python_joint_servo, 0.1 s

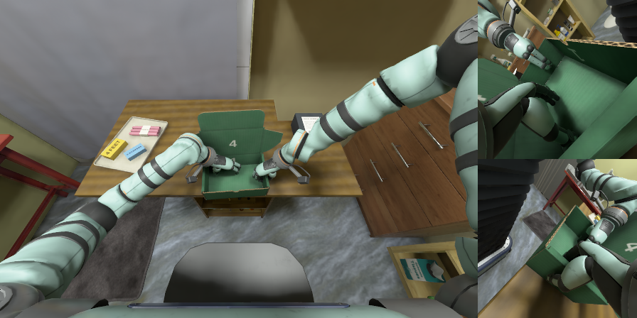R joints 116 41 -139 113 35 5 49, 396 -92 794, -1 -10 -99, 1 99 -10, 4, tips 13 30 103, 14 46 103, 4 48 103. L joints 38 32 -38 106 81 -82 -13, 438 47 775, 14 0 -99, -7 100 -1, 65, tips 12 -1 104, 19 -79 105, 4 -78 105. Torso joints 209. Base. Head 0 48. Camera 153 -1 1317, 54 0 -84, 0 -100 0
right.servo_j([2.024, 0.722, -2.434, 1.977, 0.605, 0.087, 0.860])
right.gripper.move(0.004)
right.move_thumb(0.013, 0.030, 0.103)
right.move_index(0.014, 0.046, 0.103)
right.move_middle(0.004, 0.048, 0.103)
left.servo_j([0.660, 0.556, -0.667, 1.853, 1.420, -1.427, -0.218])
left.gripper.move(0.065)
left.move_thumb(0.012, -0.001, 0.104)
left.move_index(0.019, -0.079, 0.105)
left.move_middle(0.004, -0.078, 0.105)
torso.move(0.209)
base.move(0.000, 0.000, 0.000)
head.move(-0.001, 0.838)

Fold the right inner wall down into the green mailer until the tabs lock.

right.servo_j([2.048, 0.650, -2.482, 1.857, 0.585, 0.211, 0.865])
right.gripper.move(0.000)
right.move_thumb(0.016, 0.058, 0.089)
right.move_index(0.017, 0.032, 0.096)
right.move_middle(0.004, 0.040, 0.100)
left.servo_j([0.709, 0.540, -0.657, 1.752, 1.442, -1.414, -0.265])
left.gripper.move(0.066)
left.move_thumb(0.012, 0.000, 0.104)
left.move_index(0.018, -0.078, 0.105)
